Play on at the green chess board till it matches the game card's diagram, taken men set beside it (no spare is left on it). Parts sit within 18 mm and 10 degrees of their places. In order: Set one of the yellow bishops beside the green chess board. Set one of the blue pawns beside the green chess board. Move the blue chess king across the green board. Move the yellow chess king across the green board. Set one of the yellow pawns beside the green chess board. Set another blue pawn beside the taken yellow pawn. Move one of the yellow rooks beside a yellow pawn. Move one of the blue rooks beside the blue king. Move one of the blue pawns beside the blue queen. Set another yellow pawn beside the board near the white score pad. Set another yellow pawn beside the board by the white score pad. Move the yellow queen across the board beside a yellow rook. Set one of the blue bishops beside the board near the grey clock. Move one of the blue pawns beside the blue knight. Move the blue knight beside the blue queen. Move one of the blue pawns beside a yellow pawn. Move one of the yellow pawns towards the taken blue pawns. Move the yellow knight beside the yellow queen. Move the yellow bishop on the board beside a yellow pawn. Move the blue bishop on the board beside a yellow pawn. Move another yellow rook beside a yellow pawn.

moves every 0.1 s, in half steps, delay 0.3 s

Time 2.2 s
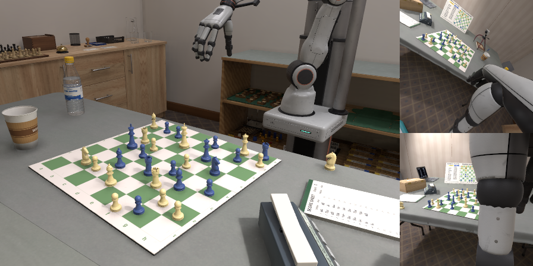C522 R518550587500600500436499423136t521485675i530648677m506649678r482650673l460647646e638489615

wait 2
Ri501500500m501500500r500485502l500497502
Ri503500500m502500500r501441491l502469509
Rm503500500r502416458l509424494
Ri503501500r503429424l511414454
Rr501468434l507445436
Rr501494465l501486451
Rl500502478
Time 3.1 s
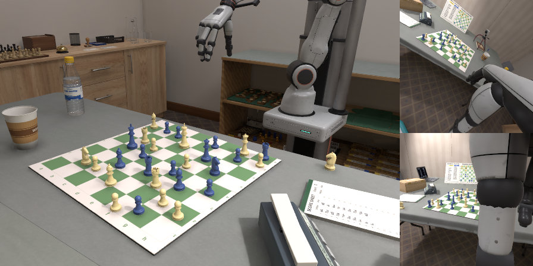C522 R518550587500600500436499423136t521485675i533648677m508649678r484573647l466588650e638489615

Rr501500497l501501492
B503500500
Ri500501500l501500498 B510500500
B520500500
B530500500
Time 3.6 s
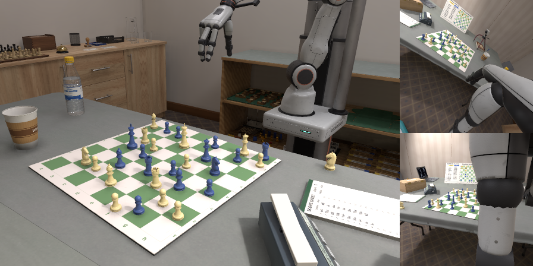C522 R518550587500600500436499423136t521484675i534648677m509649678r486557594l470555586e638489615

B540500500
B548500500
B554500500
B560500500
B564500500
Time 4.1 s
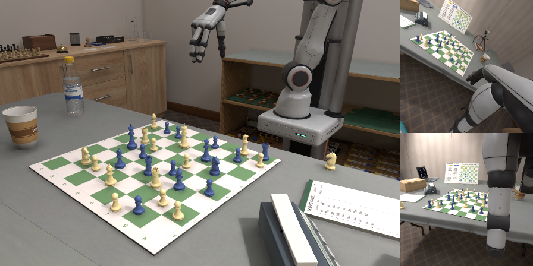C522 R508550575499600499436499423136t521484675i534649677m509649678r486557593l470555585e630489605

B565500500
B567500500
B566500500
B563500500
B559500500
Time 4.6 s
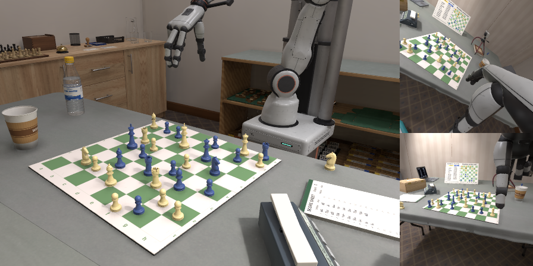C522 R486550549499600499436499423136t521484675i534649677m509649678r486557593l470555585e609489579

B555500500
B549500500
B540500500
B531500500
B521500500
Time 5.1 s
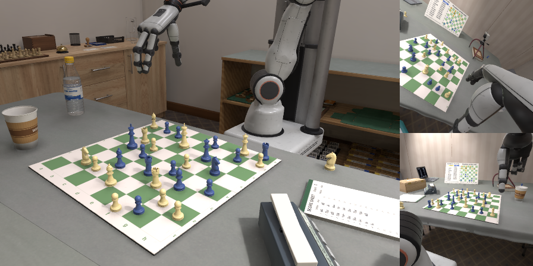C522 R465551523500600500436500423136t521484675i534649677m509649678r486557593l470555585e587489553

B512500500
hold
hold
hold
hold
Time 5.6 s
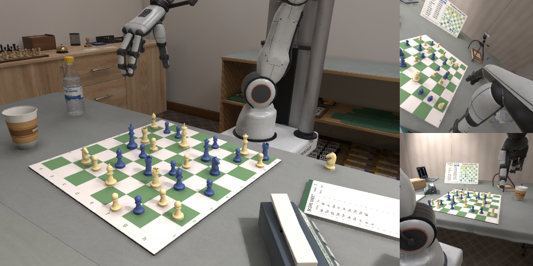C522 R457551513500600500436500423136t521484675i534649677m509649678r486557593l470555585e578489541

hold
R504516496500494500500t500505501i500491501m500494500
R510534491501488499500t500511501i500486501m500489500
R515548484501484499500t500511501i500486500m500488500
R517554483500482500500t500513500i500489500m500488500
R514548485497484500500t500512500i500488500m500488500
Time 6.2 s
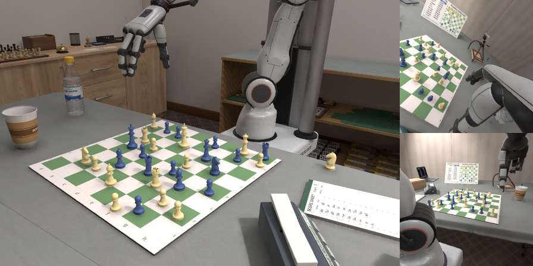C522 R458552513500600500438500422136t521485676i534646678m509648678r486557593l470555585e578489541

R509534489497488500500t500512500i500487500m500488500
R506518495t500513500i500488500m500488500
R503504497500498500500t500512500i500488500m500488500
Rt500511500i500488500m500488500
Rt500510500i500488500m500488500
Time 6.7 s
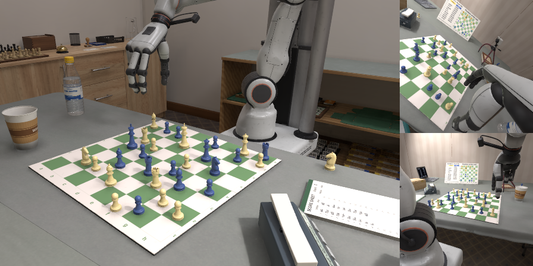C522 R461564509500600500450500414099t522506677i534623678m509628678r486557593l470555585e576488542

Rt500510500i500488500m500488500
Rt500509500i500488500m500488500
Rt500509500i500488500m500488500
Rt500510500i500495500m500488500
Rt500510500i500495500m500495500
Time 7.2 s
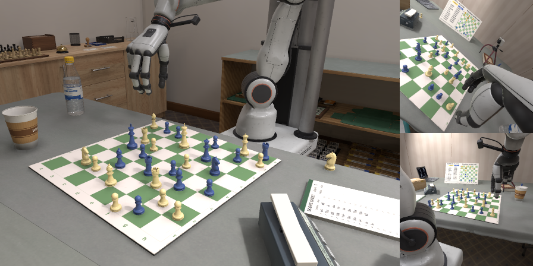C522 R462565509500600500450500413062t522523677i534604678m509608678r486557593l470555585e576488542

Rt500510500i500497500m500495500
Rt500503499i499495499m500497499l500500499
Rt499500500i500499500m500498500
Rt500499500
Rt501511498i500496499m500496499r500501498l501500498
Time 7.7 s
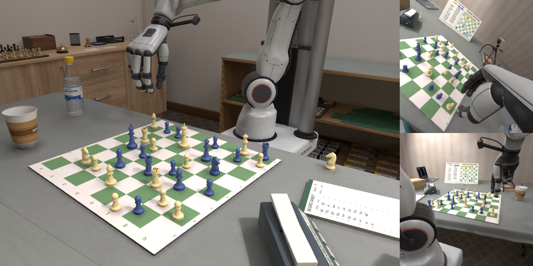C522 R462565509500600500450500413035t522537677i534592678m509594678r486557593l470555585e576488542

Rt500501500i500501500m500499500r500500501l501500500
Rt500501500i500499500m500499500r500500501
Rt500505499i499498500m500497499r500500498l500500499
Rt500499500i500501500m501500500r500501500l500500501
Rt500499501r500500501l500500501
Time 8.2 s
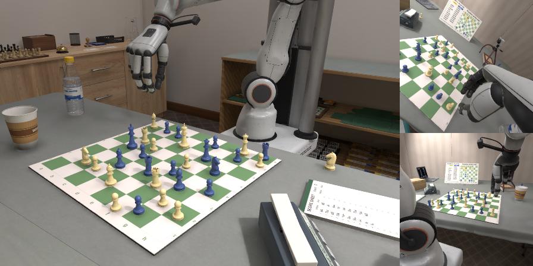C522 R462565509500600500450500413024t522544675i534589677m509590677r486557592l470556584e576488542

Rt499497501i501500500m500500501
R497508497t500499500i500500501m499500500
R493518493t500504499i500498500m500498499r500500498l501500498
R493538493t500503500m500499500r500501500l501500500
R496556496m500499500r500500499l500500499
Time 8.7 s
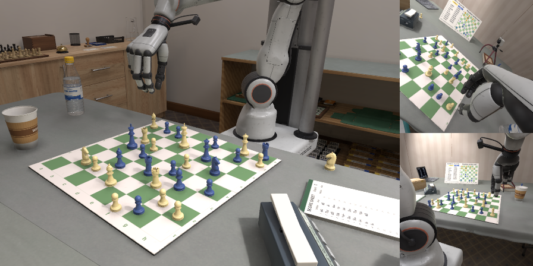C522 R462565509500600500450500413027t521542676i534590678m509590678r486557594l470555585e576488542

R500572500t500505499i500498499m500498499r500501496l500501497
R501584499t500498500i500501500m500501500r500500501l500500501
R501576499t500501500i500499500m500499500r500500501l501500500
R501556501t500497501i500502501m500501501r500500503l500499502
R501534501t500502501i500497501m500497501
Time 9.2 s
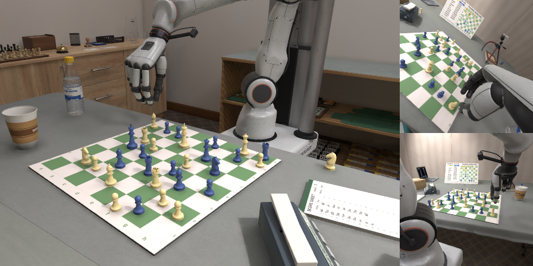C522 R460577508501600500451500413021t522546676i534588678m509588677r486557592l470556583e572488542

R500520500t500503501i500496501m500496501
R500510500t500505500i500494500m500495500
Rt500505500i500493500m500494500
Rt500505500i500493500m500495500
Rt500505500i500493500m500495500
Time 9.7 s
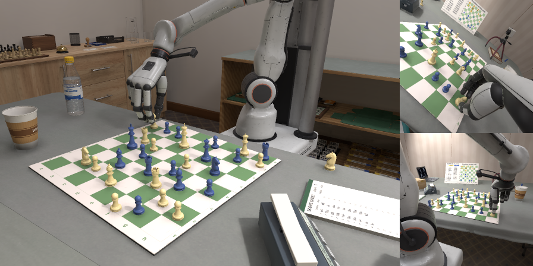C522 R460591508500600500450500413019t522546677i534587679m509586678r486557594l469555584e567487542

Rt500500499i500499499m500494500
Rm500495500
Rt500505499i499494499m500500499
Rt501510499i499492499m500500499r500500498l501501498
R500498500r500500496l501501496
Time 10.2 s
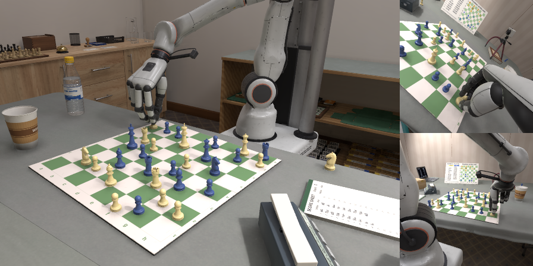C522 R460592508500600500450500413007t521550677i534580679m509578678r486557594l469555584e567487542

R500486500t501508498m500499499r500500496
R500472500500498500500m500498499r500500496l501501496
R490454504500496500500t502507498r500500496l501501497
R477442510500492500500t503507498r500500496l500501497
R454448520500484500500t503508498r499501496l500501497
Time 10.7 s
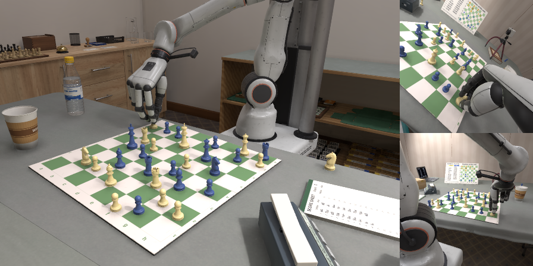C522 R460591508500600500450500413005t520552677i535578679m509577678r486557590l470556581e567487542

R433470527500476497500i498493497m500498499r499501496l500501497
R428492530500474497500t503509497r500501496l500501497
R430506530500476500500r500501497l500501497
R449518521500482500500r500501497
R472526511500490500500r499502498l500501498
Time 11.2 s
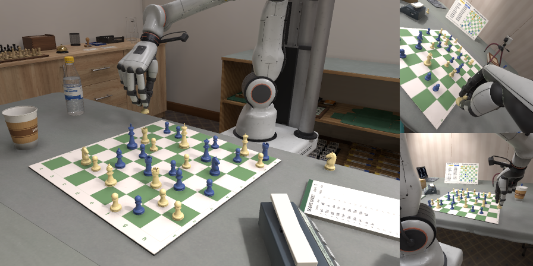C522 R451578512500600500462500408004t520552677i535578679m509577677r486558584l470558576e558486542

R488518505
hold
Rt504508498r500501499
Rt504506499i498494498m500499500r500501500l501499501
Rr500500501l501499502
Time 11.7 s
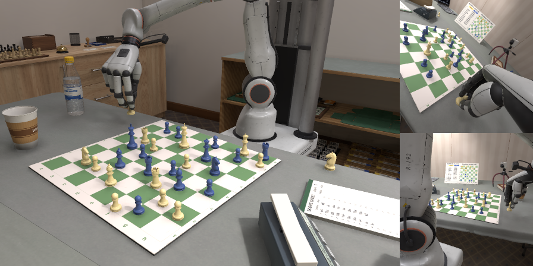C522 R439583516500600500475500403004t520552677i535578679m509576677r486560580l469559573e541487543

Rt503507498r500500502
R501506501
R501522501
R503534503
R501538501t503508498i498493498
